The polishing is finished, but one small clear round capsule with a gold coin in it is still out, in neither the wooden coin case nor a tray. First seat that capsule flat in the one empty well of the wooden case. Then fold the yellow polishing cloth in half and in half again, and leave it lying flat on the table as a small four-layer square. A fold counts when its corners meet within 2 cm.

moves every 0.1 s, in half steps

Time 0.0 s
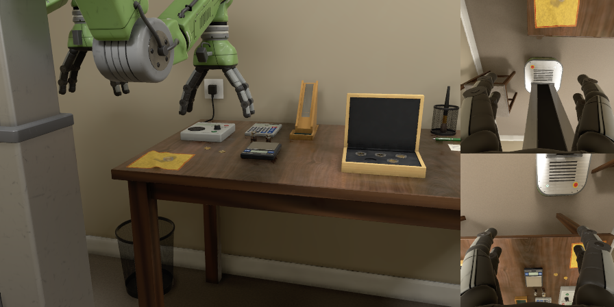C516 R493540484500600500404500528126t518426647i518574647m482574647r482426647e464505418 L419530504500600500596500472126t518574647i518426647m482426647r482574647e369492451

hold
R494500509t500506500i500494500m500494500r500506500
R486502523502500499500t500512500i500489500m500489500r500511500
R477506543503500498500t500511500i500489500m500489500r500511500e514504519
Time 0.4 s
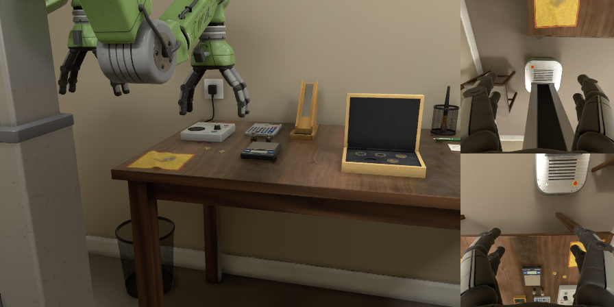C516 R491540488501600501404500528114t518435647i518565647m482565647r482435647e465505420 L419530504500600500596500472126t518574647i518426647m482426647r482574647e369492451

R465508562504500500500t500509499i500489499m500489499r500511499e516502530
R458508576507500500500t500506500i500489500m500489500r500511500e518502540
R453510584508500497500t500505500i500489500m500489500r500511500e515502550
R453510586508500497500t500506500i500488500m500488500r500512500e512504556 L499498498
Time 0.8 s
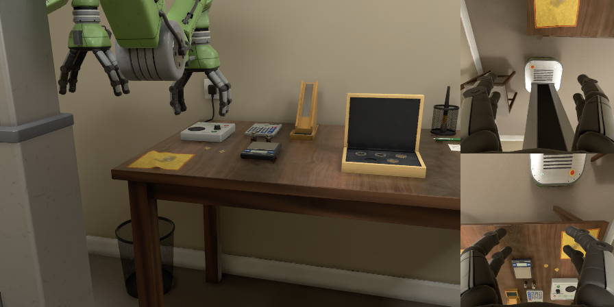C516 R482542505502600504404501528093t518443647i518552647m482552647r482448647e469505429 L419530504500600500596500472126t518574647i518426647m482426647r482574647e369492451

R453510586509500499500t500507500i500489500m500489500r500511500e506510562
R451510587509500499500t500508500i500489500m500489500r500511500e501512566
R451510587509500499500t500508500i500488500m500488500r500512500
R453508586509500499500t500508500i500488500m500488500r500512500
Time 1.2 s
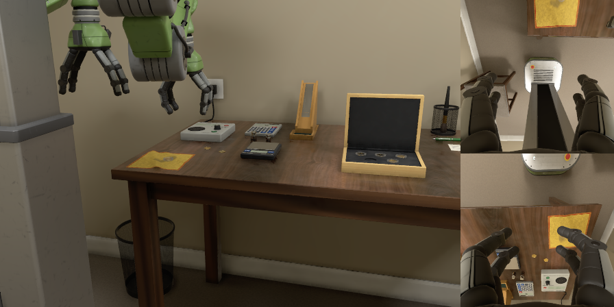C516 R472545522503600509404501528073t518451647i518541647m482541647r482459647e469507443 L419530504500600500596500472126t518574647i518426647m482426647r482574647e369492451

R453508586509500499500t500509500i500488500m500488500r500512500
R453510586509500499500t500509500i500489500m500489500r500511500
R453510586509500499500t500510500i500495500m500495500r500505500
R454508581509500499500t500512500i500496500m500496500r500505500
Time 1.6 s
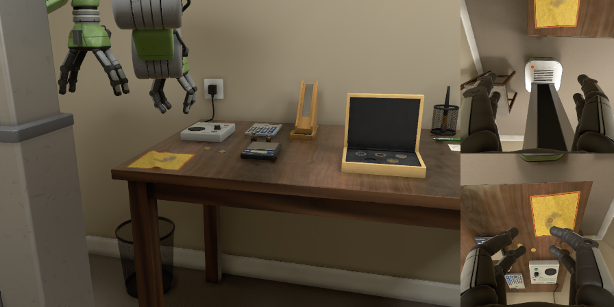C516 R461548543505599514404501528048t518464647i518528647m482528647r482472647e466508459 L419530504500600500596500472126t518574647i518426647m482426647r482574647e369492451

R457508574509498499500t500508500r500501500
R466506559507498500500t500507498i500485496m500485496r500514496
R479504542506500501500t500502500i500499500m500499500r500501500
R488502522504500500500t500505499i500494498m500494498r500506498
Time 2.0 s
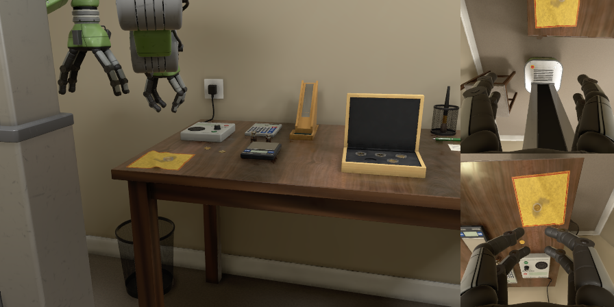C516 R454549555505598517404500528032t518472646i518520645m482520645r482480645e463506470 L419530504500600500596500472126t518574647i518426647m482426647r482574647e368492451

Rt500502501i500506502m500506502r500494502
Ri500504501m500504501r500496501
hold
R502498499
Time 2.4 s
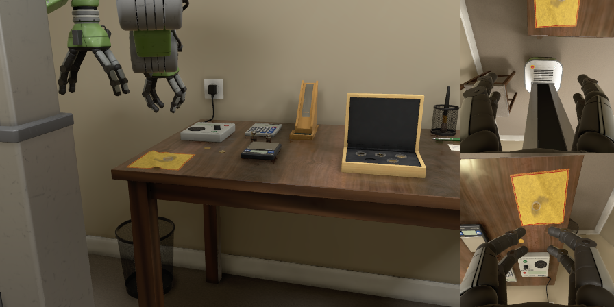C516 R454549556506598518404500528035t518474647i518525647m482525647r482475647e462506470 L419530504500600500596500472126t518574647i518426647m482426647r482574647e368492451

hold
hold
R501498497
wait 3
R502504499 L499504498
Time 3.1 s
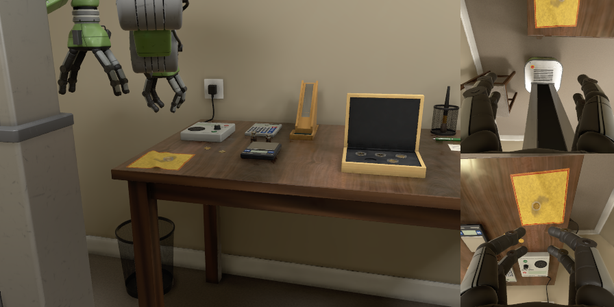C516 R454549556505598518404500528035t518474647i518526647m482526647r482474647e463506470 L419530504500600500596500472126t518574647i518426647m482426647r482574647e368492451

R502514499e501518502 L499516498e500514500
R499530498e501536502 L501530497e500532500
R499544498e500548500 L501544497e501546502
R501552497e500550500 L502552499e500552500
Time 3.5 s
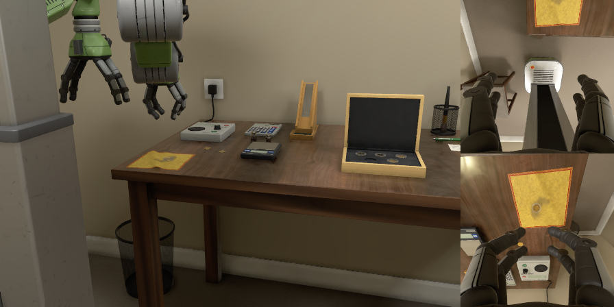C516 R454556556505598518404500528035t518474647i518526647m482526647r482474647e462512470 L419536504500600500596500472126t518574647i518426647m482426647r482574647e368498451

R501558497e501552497 L502558499e500556500
R501552497e502548499 L501552497e500552500
R499542498e500544500 L501542497e500544500
R499538498e501542502 L499540498e500542500
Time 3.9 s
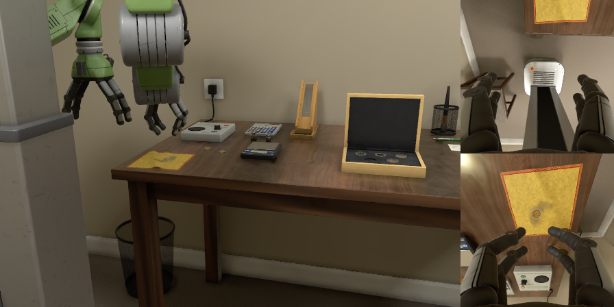C516 R454567556505598518404500528035t518474647i518526647m482526647r482474647e463523470 L419548504500600500596500472126t518574647i518426647m482426647r482574647e368509451

R501540497e501542502 L499542498e500542500
R502534499e501540502 L501536497e500538500
R502524499e499532503 L501524497e501528502
hold
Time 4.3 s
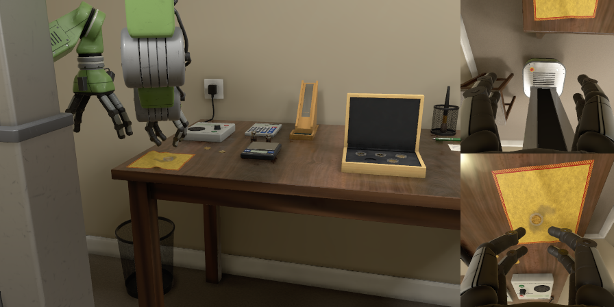C516 R454574556505598518404500528035t518474647i518526647m482526647r482474647e463532470 L419555504500600500596500472126t518574647i518426647m482426647r482574647e368517451

hold
R499498498
hold
hold
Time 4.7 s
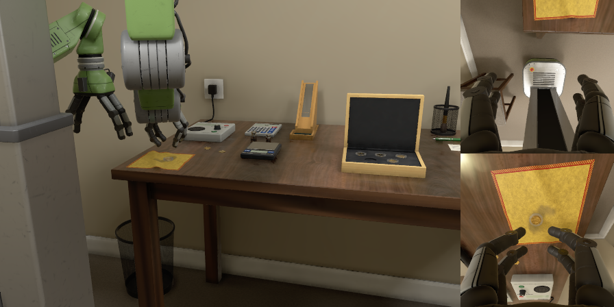C516 R454575556506598518404500528035t518474647i518526647m482526647r482474647e463532470 L419556504500600500596500472126t518574647i518426647m482426647r482574647e368518451

R501514497t500501500r500501500
R502528496
R502530496
R501524497
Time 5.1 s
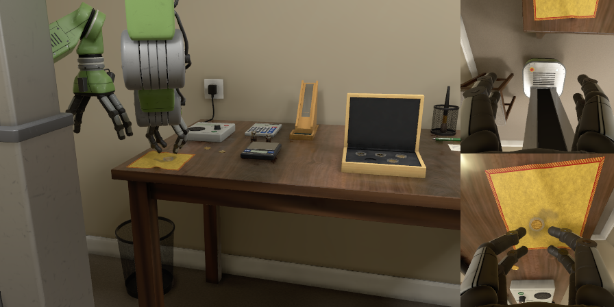C516 R454580555506598518404500528034t518475647i518526647m482526647r482475647e463533469 L419556504500600500596500472126t518574647i518426647m482426647r482574647e368518451

R501518497
R499514498
R499514498
R501514497
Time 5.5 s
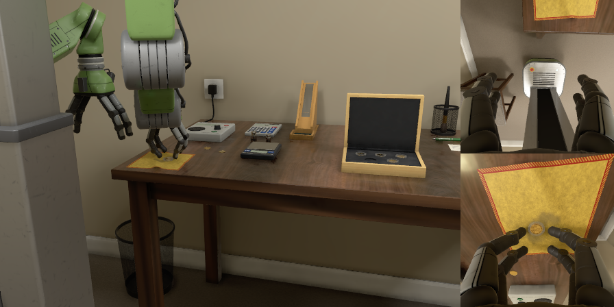C516 R454584555506598518404500528034t518475647i518526647m482526647r482475647e463534469 L419556504500600500596500472126t518574647i518426647m482426647r482574647e368518451

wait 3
Ri500499500
hold
R499500498
hold
hold
R501500497
hold
hold
R501502497
R501504497i500501500
hold
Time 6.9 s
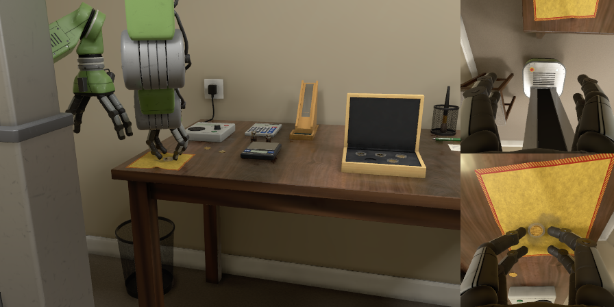C516 R454584555505598518404500528034t518475647i518525646m482526647r482475647e463535469 L419556504500600500596500472126t518574647i518426647m482426647r482574647e368518451

hold
R501498497
R501494497t500499500
hold
hold
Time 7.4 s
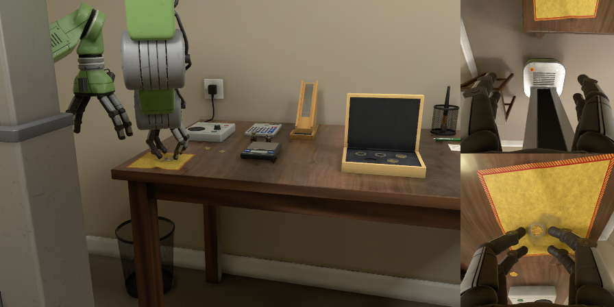C516 R454584555506598518404500528035t518474647i518525646m482526647r482475647e463535469 L419556504500600500596500472126t518574647i518426647m482426647r482574647e368518451

hold
hold
R500496500
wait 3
Rt500506500i500495500m500494500r500505500
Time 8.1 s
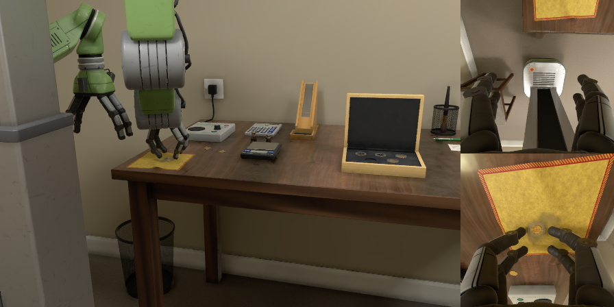C516 R454584555506598518404500528035t518474647i518525646m482525647r482475647e463535469 L419556504500600500596500472126t518574647i518426647m482426647r482574647e368518451

Rt500511500i500489500m500489500r500511500
Rt500512500i500488500m500488500r500512500
Rt500505500i500495500m500495500r500505500
Rt500505499i500494498m500493498r500507498
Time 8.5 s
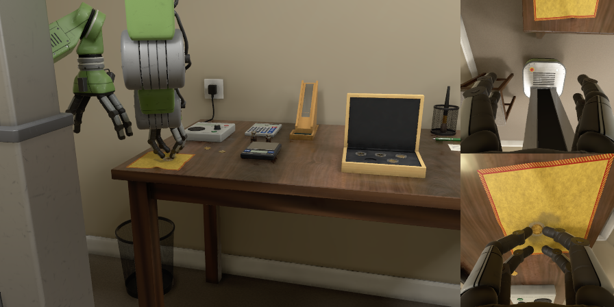C516 R454583555505598518404500528015t518485647i518516647m482515647r482485647e463535469 L419556504500600500596500472126t518574647i518426647m482426647r482574647e368518451

Rt500506498i500492497m500492497r500508497
Rt500504498i500495498m500495498r500505498
Rt500503499
hold
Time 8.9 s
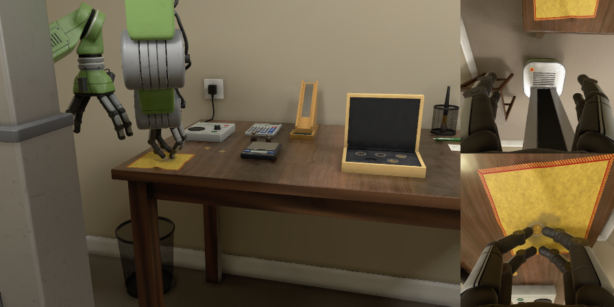C516 R454584555505598518404500528013t518486646i518515646m482509645r482491644e463535469 L419556504500600500596500472126t518574647i518426647m482426647r482574647e368518451

hold
R501488497
R502476499
R508464497
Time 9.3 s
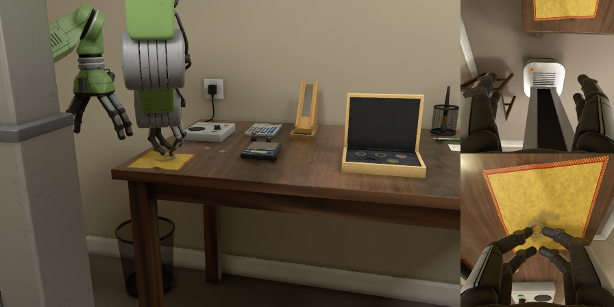C516 R454581555505598518404500528013t518486646i518515646m482509645r482491644e463534469 L419556504500600500596500472126t518574647i518426647m482426647r482574647e368518451

R518454496
R529442494
R542436492500502500500
R563446491500504500500t500504498i500494498m500499500r500501500
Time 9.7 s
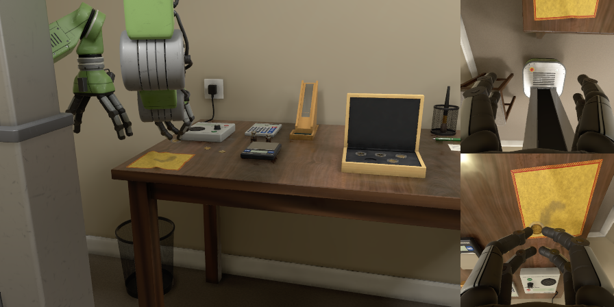C516 R462568554505598519404500528013t518486646i518515646m482509645r482491644e465531469 L419556504500600500596500472126t518574647i518426647m482426647r482574647e368518451

R581464487500506500500i500493498m500498500
R595482486500510500500t500505498m500497499r500502499
R601494484499510498500i500492497r500502499
R601500484497510499500t500506498m500498499r500502499
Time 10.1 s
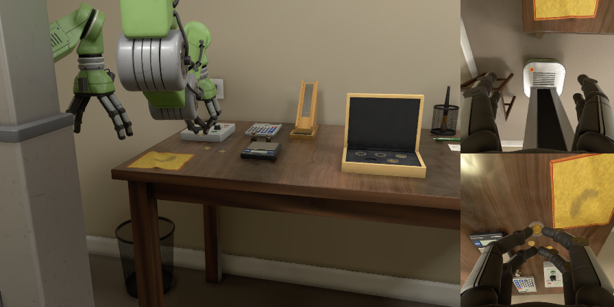C516 R483565551506598518406500535013t518486646i518515646m482507644r482492644e472530468 L419556504500600500596500472126t518574647i518426647m482426647r482574647e368518451

R602500486500510500500
R602498486500510500500
R601498484499512498500
R599498485501512497500
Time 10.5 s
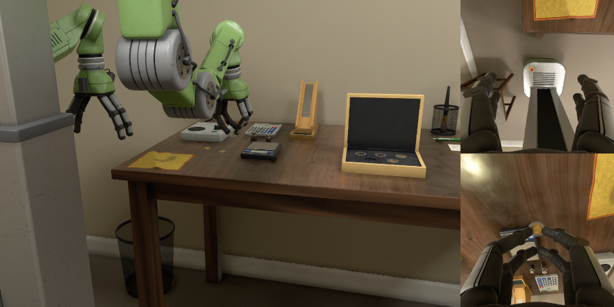C516 R506565548507598517409499542013t518486646i518515646m482507644r482493644e479529468 L419556504500600500596500472126t518574647i518426647m482426647r482574647e368518451

R599500485501510497500
R601498484499510498500
R601498484500510500500
R599498485502510499500
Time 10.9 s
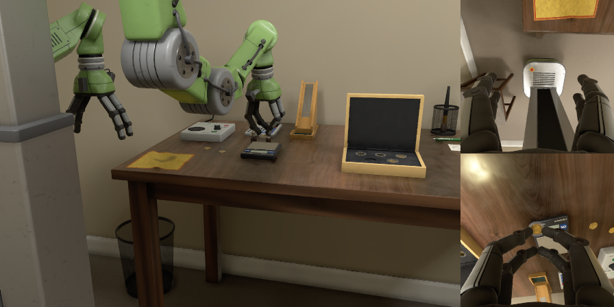C516 R528565545508598516413499549013t518486646i518515646m482507644r482493644e488528469 L419556504500600500596500472126t518574647i518426647m482426647r482574647e368518451

R599498485501512497500
R598498483499512498500
R598498483500510500500
R601498484502510499500
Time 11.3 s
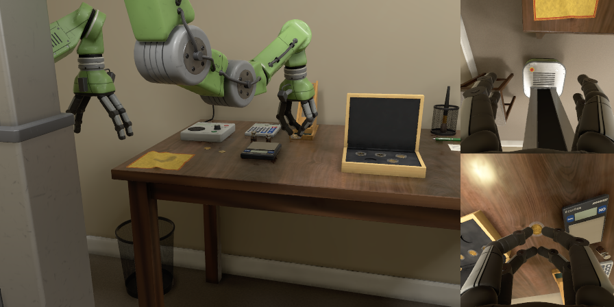C516 R550565542510598515417499556013t518486646i518515646m482507644r482493644e499524472 L419556504500600500596500472126t518574647i518426647m482426647r482574647e368518451

R601496484501510497500
R599496485501510497500
R599496485501510497500
R599498485502510499500
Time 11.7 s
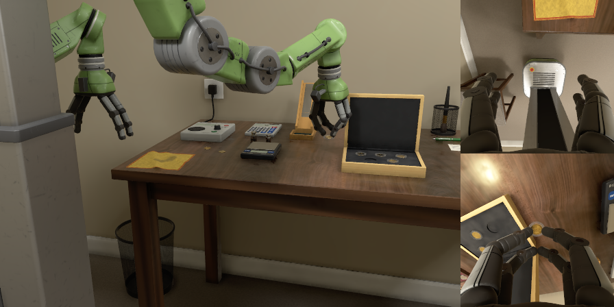C516 R573565539511598515421500562013t518486646i518515646m482507644r482493644e511517475 L419556504500600500596500472126t518574647i518426647m482426647r482574647e368518451

R597498482502510499500
R585504473501508497500
R569510464
R547512466
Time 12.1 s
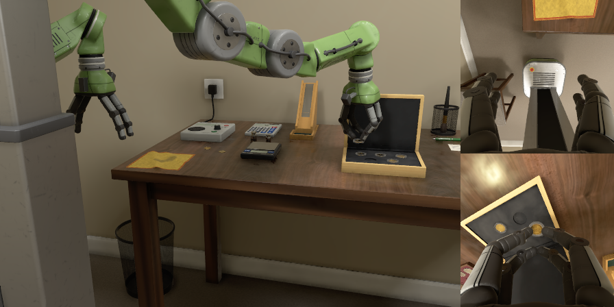C516 R591567533512598514424500565013t518486646i518515646m482507644r482493644e523509475 L419556504500600500596500472126t518574647i518426647m482426647r482574647e368518451

R527508476
R511502488
R501498494500502500500
hold
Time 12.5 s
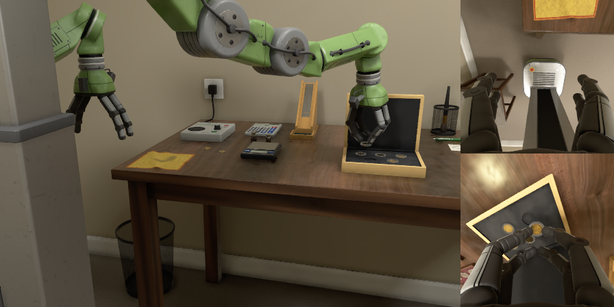C516 R593568531512598514425500566013t518486646i518515646m482507644r482493644e525508474 L419556504500600500596500472126t518574647i518426647m482426647r482574647e368518451

R497498499
hold
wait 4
R494496499
hold
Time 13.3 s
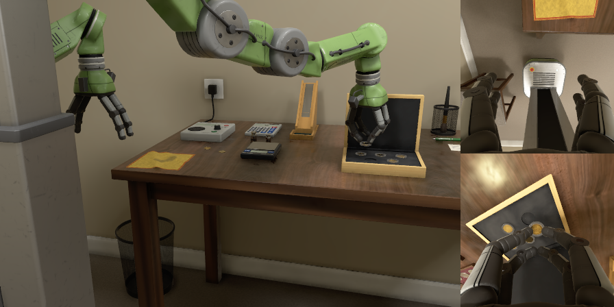C516 R593568531512598514425500566013t518486646i518515646m482507644r482493644e525509474 L419556504500600500596500472126t518574647i518426647m482426647r482574647e368518451

hold
hold
R505510492
R510524486
R509528485
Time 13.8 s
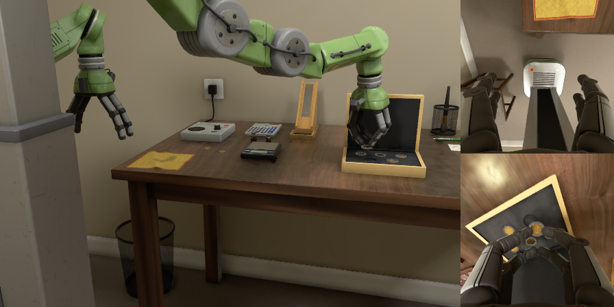C516 R594570530512598514425500566013t518486646i518515646m482507644r482493644e526509473 L419556504500600500596500472126t518574647i518426647m482426647r482574647e368518451

R508526486
R504520491
R500514496
R499508498
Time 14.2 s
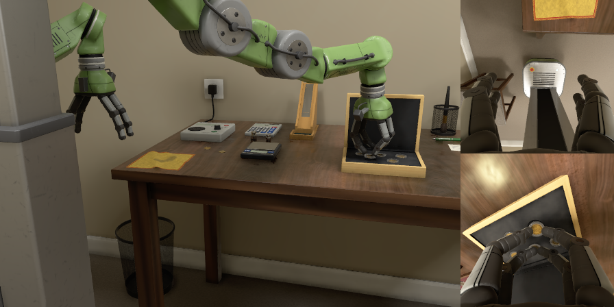C516 R596576528512598514425500566013t518486646i518515646m482507644r482493644e526510473 L419556504500600500596500472126t518574647i518426647m482426647r482574647e368518451

R499508498
R499510498
R496508498
R496506498
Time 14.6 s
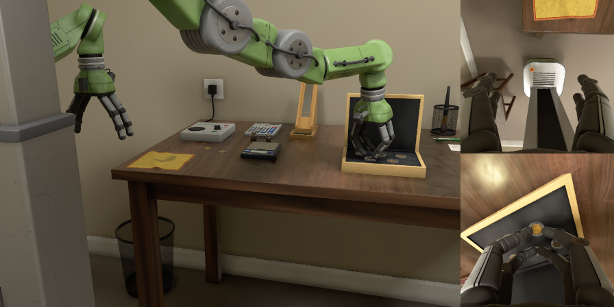C516 R596578528512598514425500566013t518486647i518515646m482507644r482493644e527510473 L419556504500600500596500472126t518574647i518426647m482426647r482574647e368518451

hold
hold
R498504497
R498502497
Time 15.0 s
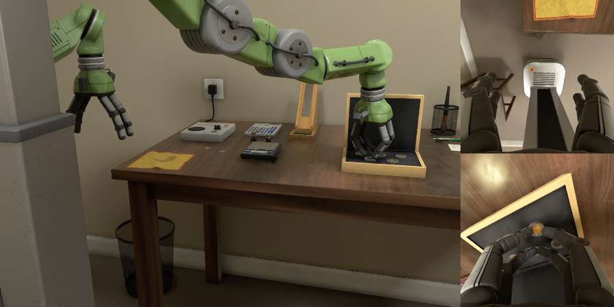C516 R596578528512598514425500566013t518486647i518515646m482507644r482493644e527509473 L419556504500600500596500472126t518574647i518426647m482426647r482574647e368518451

hold
R499500498
R499498498
R497500499
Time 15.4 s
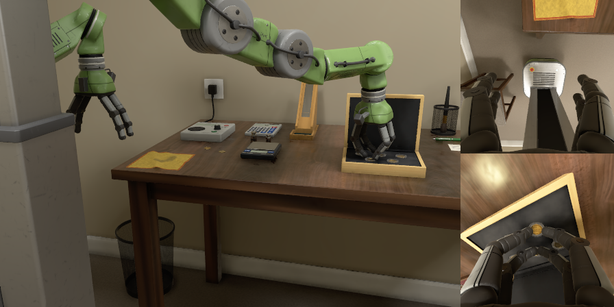C516 R596578528512598514425500566013t518486646i518515646m482507644r482493644e527509473 L419556504500600500596500472126t518574647i518426647m482426647r482574647e368518451

hold
hold
hold
hold
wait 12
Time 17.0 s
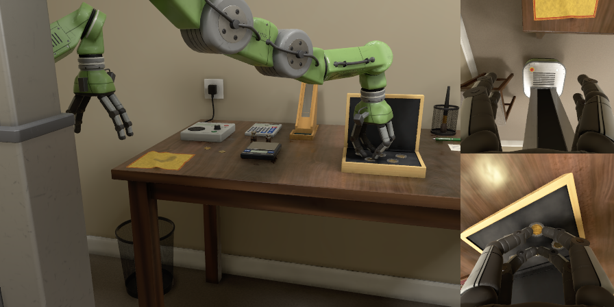C516 R596578528512598514425500566013t518486646i518515646m482507644r482493644e527509473 L419556504500600500596500472126t518574647i518426647m482426647r482574647e368518451

hold
hold
hold
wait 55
Rt500504498i500493498m500500499r500501500
